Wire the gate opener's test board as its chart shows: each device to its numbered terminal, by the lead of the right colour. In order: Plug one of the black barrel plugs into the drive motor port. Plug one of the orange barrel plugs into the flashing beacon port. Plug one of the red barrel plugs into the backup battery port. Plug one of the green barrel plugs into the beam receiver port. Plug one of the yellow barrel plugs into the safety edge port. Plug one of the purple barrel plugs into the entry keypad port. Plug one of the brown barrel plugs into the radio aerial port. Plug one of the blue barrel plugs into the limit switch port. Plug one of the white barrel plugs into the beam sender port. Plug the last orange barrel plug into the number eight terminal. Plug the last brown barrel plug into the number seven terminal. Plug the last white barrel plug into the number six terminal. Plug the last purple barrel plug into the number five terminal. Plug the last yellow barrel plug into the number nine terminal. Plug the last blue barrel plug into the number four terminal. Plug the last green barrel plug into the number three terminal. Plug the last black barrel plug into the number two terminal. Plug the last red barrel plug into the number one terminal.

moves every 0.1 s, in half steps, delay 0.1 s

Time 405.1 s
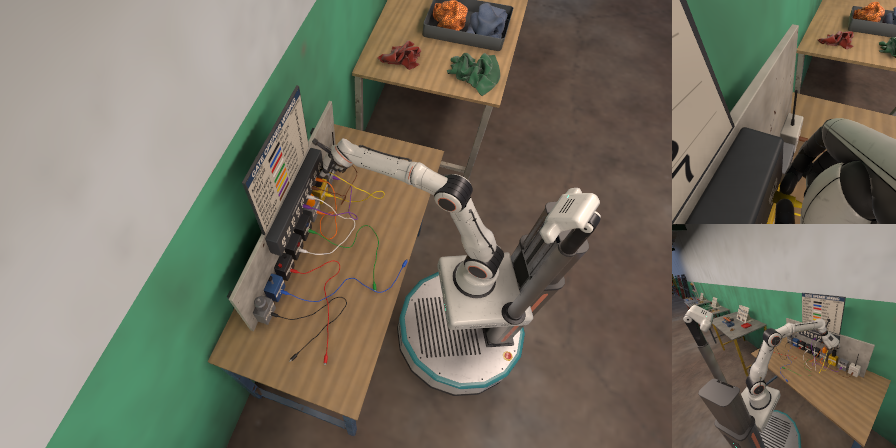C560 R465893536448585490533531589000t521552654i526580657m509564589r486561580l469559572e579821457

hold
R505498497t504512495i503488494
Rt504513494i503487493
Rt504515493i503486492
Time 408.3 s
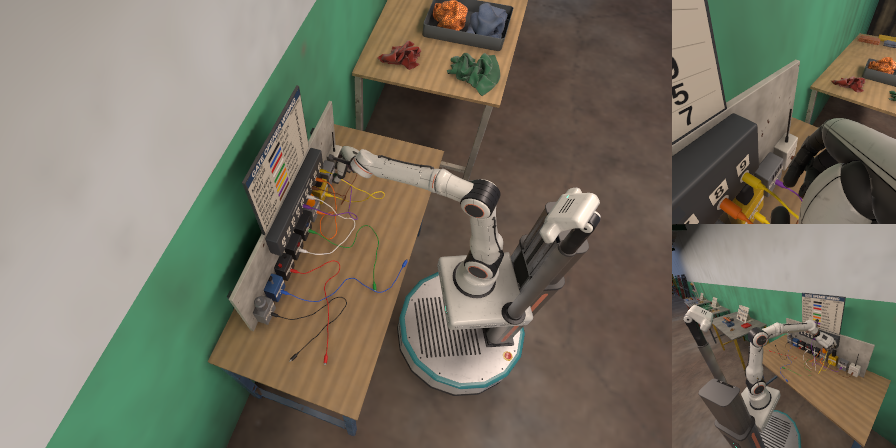C560 R480886527454589500509505599014t524542654i525591656m509562605r486558591l469556582e597812445

R533498458541450488500r500499502
R528500461541450490500l501499501
R522502462537450489500l500499501
R518504463537448487500
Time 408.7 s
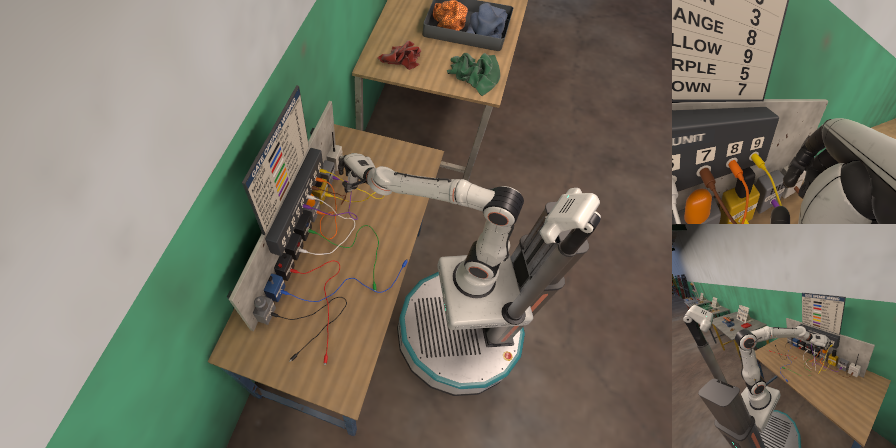C560 R487885519461591514470473592014t524542654i525591656m509562605r486557594l470556584e613809436

R515508464535448487500
R514510462533446486500
R514512460533444486500
R514514460531446486500
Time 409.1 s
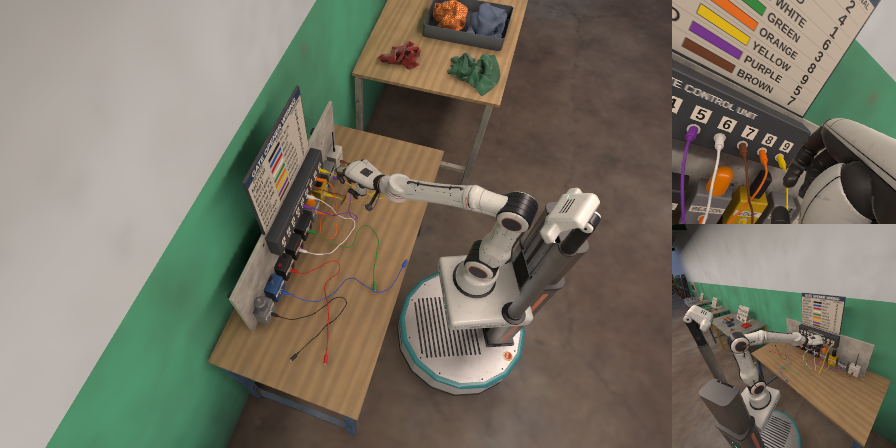C560 R490887511463590524433457561014t524542654i525591656m509562605r486557594l469555584e622809431

R517516458530446484500
R519520455530444484500
R524524452526444481500
R524524450525442478500
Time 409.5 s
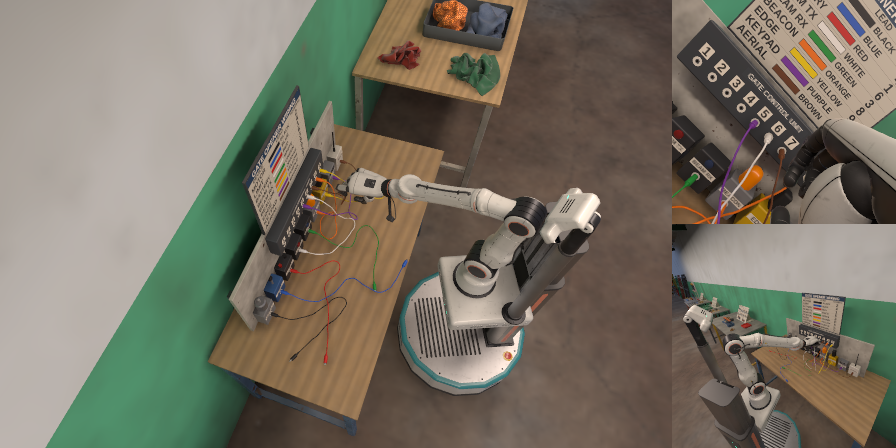C560 R494891501464588531411457516014t524542654i525591656m509562605r486557594l470555584e628810427

R529526449525440476500
R531528447526440475500
R531528449522442474500
R531528449520442471500
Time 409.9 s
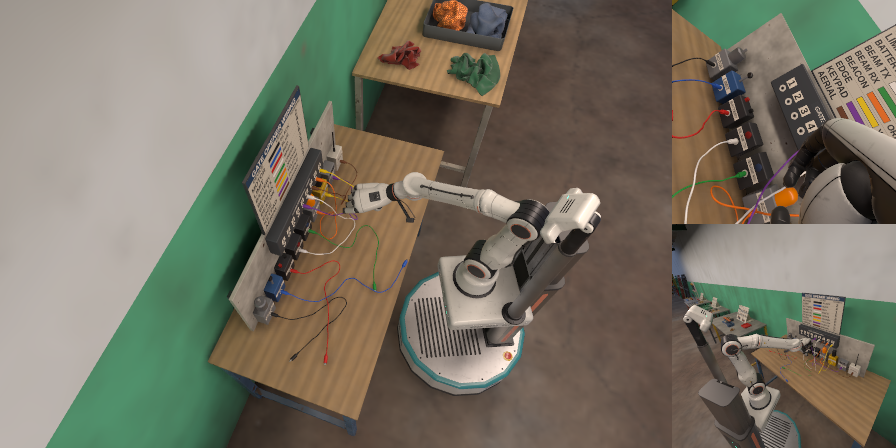C560 R501897489465587534409477466014t524542654i525591656m509562605r486557594l470555584e630811425

R532528451518440471500
R532528453516442471500
R534530452516442469500
R536532452515442468500
